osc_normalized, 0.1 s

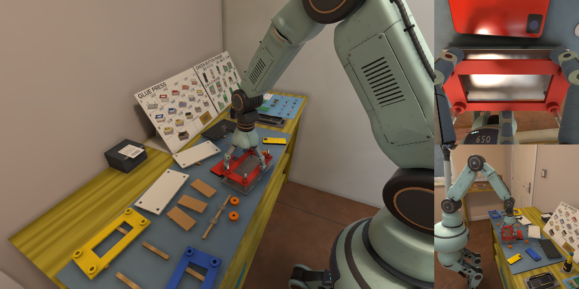R 391 -169 64, 1 0 -100, -63 -77 0, 131, tips 0 -72 148, 62 37 148, -66 38 147. Base. Camera 160 396 575, 43 -70 -58, -87 -49 -5

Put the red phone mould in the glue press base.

[0.000, 0.000, -0.016, 0.000, 0.000, 0.000, -0.62, 0.000, 0.000, 0.000, 0.000, 0.000, 0.000, 0.000, 0.000, 0.000, 0.000, 0.000, 0.000]
